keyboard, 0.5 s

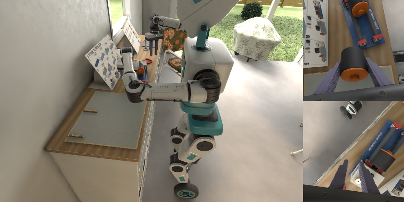R 29 573 1271, 0 100 0, -87 0 -49, 32. L -140 630 984, -5 93 38, 99 9 -8, 69. Base. Camera 750, 1 64 77, 100 -2 0

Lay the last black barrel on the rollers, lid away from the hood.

L> d47 f3 w93 i19 q4 l3 x12
